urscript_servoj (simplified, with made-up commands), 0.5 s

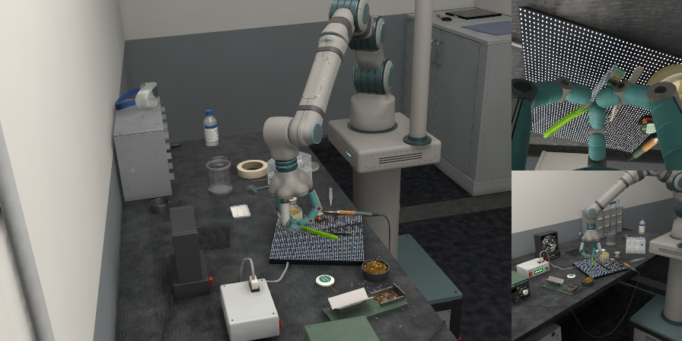R joints -52 29 22 80 9 50 169, 409 446 48, -10 7 -99, -54 -84 -1, 8, tips 0 -18 161, 8 5 160, -11 7 160. Camera 735 1834 849, -14 -91 -40, -98 18 -6
servoj([-0.9097, 0.4998, 0.3757, 1.3961, 0.1596, 0.8793, 2.9477])
rq_move(245)
set_thumb([0.000, -0.018, 0.161])
set_index([0.008, 0.005, 0.160])
set_middle([-0.011, 0.007, 0.160])

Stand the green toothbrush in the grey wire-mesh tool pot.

servoj([-0.8593, 0.2393, 0.1973, 1.8373, 0.1359, 0.6080, 2.9373])
rq_move(249)
set_thumb([0.000, -0.015, 0.159])
set_index([0.007, 0.003, 0.159])
set_middle([-0.011, 0.006, 0.159])
